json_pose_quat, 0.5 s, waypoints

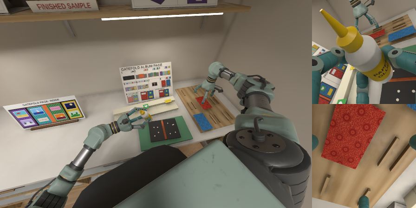R 435 -654 99, 0 1 -100, 30 95 1, 131, tips 0 -73 146, 63 37 147, -64 37 146. L 414 -148 213, 2 -100 -5, -100 -2 0, 35, tips 0 34 146, 18 -11 144, -17 -13 144. Base. Head -29 49. Camera 94 -41 685, 58 -31 -75, -48 -88 0
{"right": {"position": [0.435, -0.654, 0.099], "rotation": [0.002, 0.153, 0.988, 0.006], "gripper": 0.131, "thumb": [0.000, -0.073, 0.146], "index": [0.063, 0.037, 0.147], "middle": [-0.064, 0.037, 0.146]}, "left": {"position": [0.414, -0.148, 0.213], "rotation": [0.485, 0.517, -0.506, 0.491], "gripper": 0.035, "thumb": [0.000, 0.034, 0.146], "index": [0.018, -0.011, 0.144], "middle": [-0.017, -0.013, 0.144]}, "base": [0.000, 0.000, 0.000], "head": [-0.498, 0.850]}

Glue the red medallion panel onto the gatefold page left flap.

{"right": {"position": [0.422, -0.670, 0.082], "rotation": [-0.001, 0.128, 0.992, 0.003], "thumb": [0.000, -0.073, 0.147], "index": [0.063, 0.037, 0.146]}, "left": {"position": [0.414, -0.087, 0.227], "rotation": [0.288, 0.322, -0.649, 0.626], "gripper": 0.020, "thumb": [0.000, 0.004, 0.133], "index": [0.014, 0.005, 0.139], "middle": [-0.011, 0.008, 0.137]}}
